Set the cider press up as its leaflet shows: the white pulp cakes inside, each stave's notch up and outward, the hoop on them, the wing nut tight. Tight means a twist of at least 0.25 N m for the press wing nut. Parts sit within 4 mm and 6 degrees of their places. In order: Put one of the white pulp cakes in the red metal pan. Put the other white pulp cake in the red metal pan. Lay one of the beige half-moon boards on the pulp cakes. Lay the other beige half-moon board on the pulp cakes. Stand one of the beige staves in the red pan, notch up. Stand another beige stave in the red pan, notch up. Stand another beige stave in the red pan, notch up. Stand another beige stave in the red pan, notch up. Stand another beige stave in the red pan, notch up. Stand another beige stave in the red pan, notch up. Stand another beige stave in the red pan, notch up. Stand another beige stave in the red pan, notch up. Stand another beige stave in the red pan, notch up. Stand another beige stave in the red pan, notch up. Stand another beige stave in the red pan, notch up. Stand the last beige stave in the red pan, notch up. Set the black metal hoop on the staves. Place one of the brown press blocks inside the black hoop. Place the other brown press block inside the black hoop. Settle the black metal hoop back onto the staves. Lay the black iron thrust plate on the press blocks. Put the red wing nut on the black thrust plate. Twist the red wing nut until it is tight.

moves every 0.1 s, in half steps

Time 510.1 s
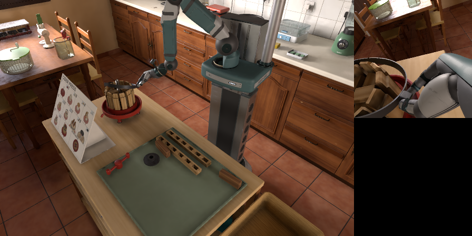C539 R442684557432555452460526588002t517535624i516560625m507545562e500563555

R500494504510494500500
R498492506512492500500
R498490506512492500500
R498490506514492500500
R498490504514490500500
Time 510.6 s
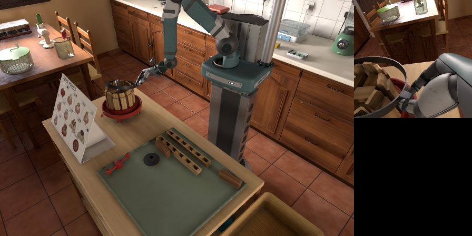C539 R442682559436561454454516587002t517535624i516560625m507545562e502561556

R498490504514490498500
R496490502514490496500
R496490502516488495500
R496490500516488495500
R496488500514490496500
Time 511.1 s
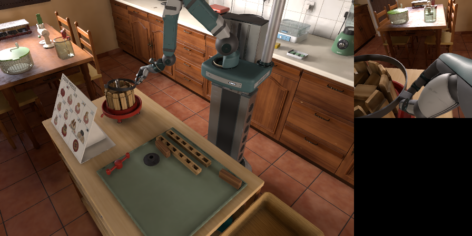C539 R441680560443570457446506584002t517535624i516560625m507545562e505558556

R496490500512490496500
R496492498512490496500
R496494498508492496500t499526488i505473487
R498496498506494498500
hold
